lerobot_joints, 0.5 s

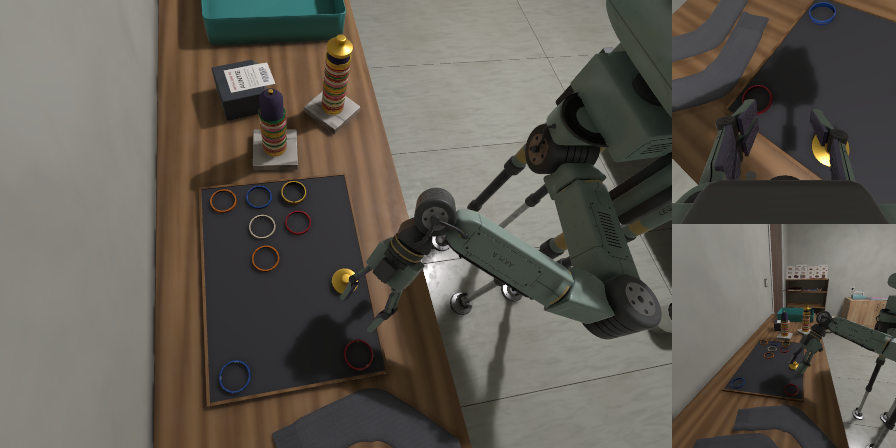R joints -82 95 78 121 119 90 111, 726 244 83, 50 41 -76, 54 -84 -10, 68. Torso joints 559. Base. Camera 881 383 841, -17 -39 -91, -98 20 9
{"j1.pos": -81.7, "j2.pos": 94.8, "j3.pos": 77.9, "j4.pos": 121.4, "j5.pos": 119.3, "j6.pos": 89.8, "j7.pos": 111.3, "grip.pos": 57, "t1.pos": 558.6, "forward.pos": 0.0, "left.pos": 0.0, "turn_left.pos": 0.0}

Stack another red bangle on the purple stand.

{"j1.pos": -86.6, "j2.pos": 94.0, "j3.pos": 79.5, "j4.pos": 117.8, "j5.pos": 120.4, "j6.pos": 86.2, "j7.pos": 115.8, "grip.pos": 57, "t1.pos": 559.1, "forward.pos": 0.0, "left.pos": 0.0, "turn_left.pos": 0.0}
